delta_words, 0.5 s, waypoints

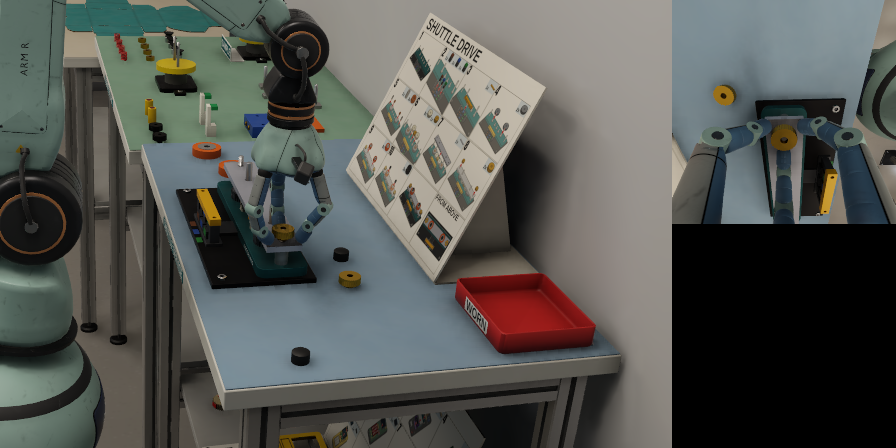R -26 567 1258, 0 100 0, -96 0 26, 35, tips 0 -25 146, 22 13 147, -22 12 147. Base. Camera 639, 3 40 91, 100 -8 0

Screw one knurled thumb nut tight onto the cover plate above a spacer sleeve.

R right 1 tipaway 0 close 24t500512496i485491495m515492495 B500500500
